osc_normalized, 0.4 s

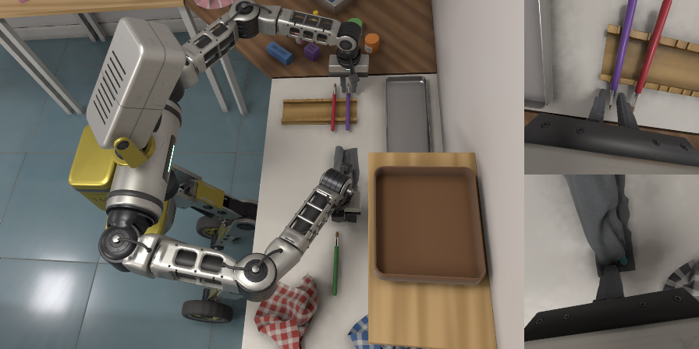R 504 -20 15, 4 1 -100, 100 -1 4, 0. L 518 396 35, -1 -7 -100, -100 4 0, 20. Base. Camera 549 -502 1222, -20 44 -88, 98 10 -17

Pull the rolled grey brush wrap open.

[0.000, 0.000, 0.000, 0.000, 0.000, 0.000, 0.96, -0.047, -0.183, 0.130, 0.015, -0.055, 0.019, 0.64, 0.000, 0.000, 0.000]
